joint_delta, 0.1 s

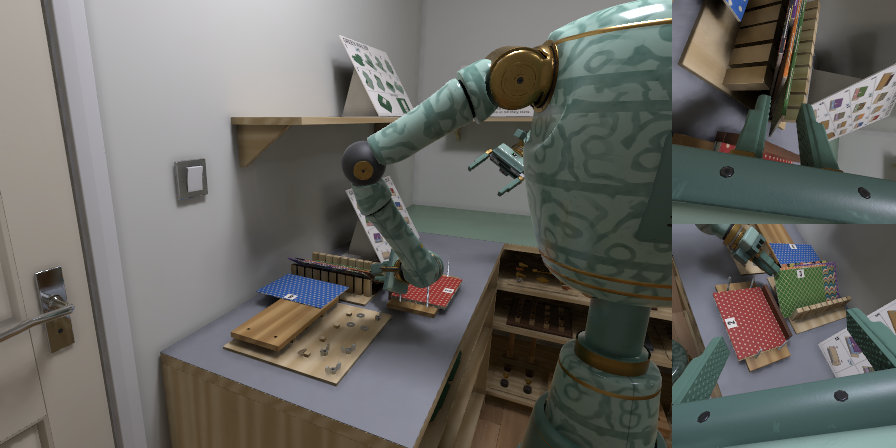R joints 74 -5 -84 37 -70 85 -153, 469 151 330, -39 77 -50, 56 63 54, 110. L joints 12 64 -88 99 -19 -95 58, 284 462 92, 81 45 -37, 50 -19 85, 26. Torso joints 518. Base. Camera -780 484 507, 96 9 -25, 10 -100 0

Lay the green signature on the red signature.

R500500500499500501499500 L517493501473495533490500 B500500500
